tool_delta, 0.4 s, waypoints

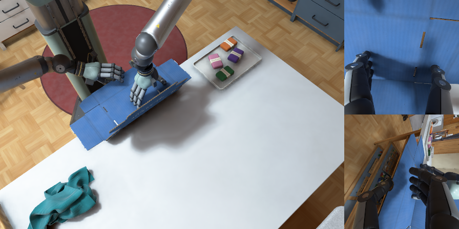R -271 1009 725, 87 50 3, 50 -86 -6, 34, tips 0 -27 145, 23 25 146, 0 25 147, -23 26 147. L -133 1005 649, 0 100 -1, 77 1 64, 126, tips 0 77 144, 23 -74 147, 0 -74 147, -23 -74 147. Base. Camera 1841, -4 88 48, 100 4 0

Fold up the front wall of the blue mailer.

R480494479513501491513t500493500i500506500m500506500r500505500 L501501510499500500493t500493503i500502500m500500499r500500499 B500499500
